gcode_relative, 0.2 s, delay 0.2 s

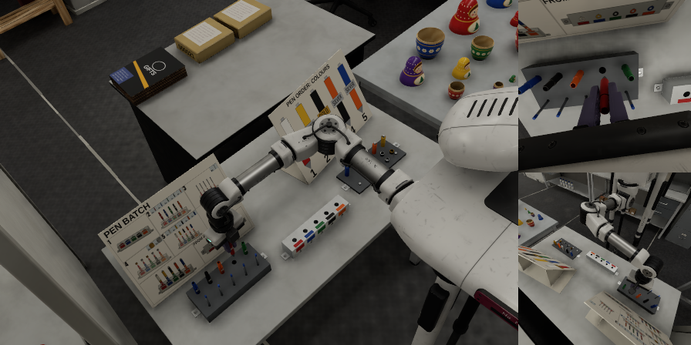R 674 331 137, 1 0 -100, 8 -100 0, 13. Base. Camera -41 640 1362, 54 -35 -77, -66 -74 -13

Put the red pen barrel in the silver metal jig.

G91 G1 X-16.3 Y-35.7 Z12.6 A0.0 B0.0 C0.0 S0.0
